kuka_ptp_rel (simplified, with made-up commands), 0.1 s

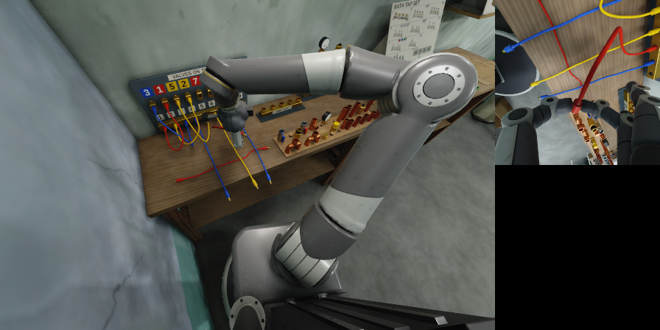R joints 52 44 103 118 -90 98 45, 496 122 188, 24 -16 -96, 97 -8 25, 9, tips 0 -19 157, 30 95 177, 0 13 159, -30 97 176. Torso joints 635. Base. Camera 11 149 692, 56 -6 -83, -11 -99 0

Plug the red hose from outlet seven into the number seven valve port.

PTP_REL {A1 -0.51, A2 0.30, A3 -0.37, A4 0.05, A5 -1.19, A6 -1.77, A7 -4.57}
GRIP(0.0)
SET_torso({t1 1.4})
